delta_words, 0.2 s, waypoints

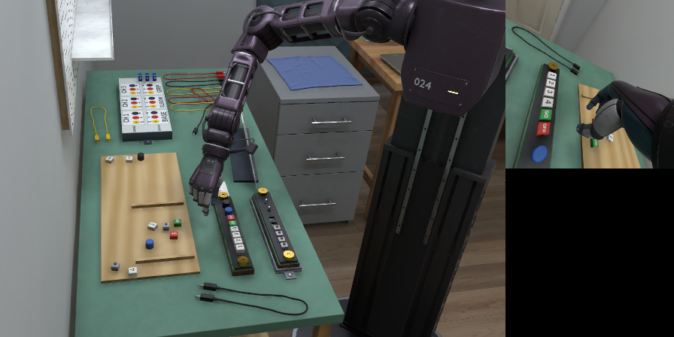R -42 808 1075, 0 100 0, -34 0 -94, 17, tips 13 18 104, 13 60 105, 5 36 62, -9 34 55, -18 33 50. Base. Camera 896, 4 54 84, 100 -7 0

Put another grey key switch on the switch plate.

R left 16 away 3 ccw 5 open 1t500500500i500500500m500500500l500500500 B500500500
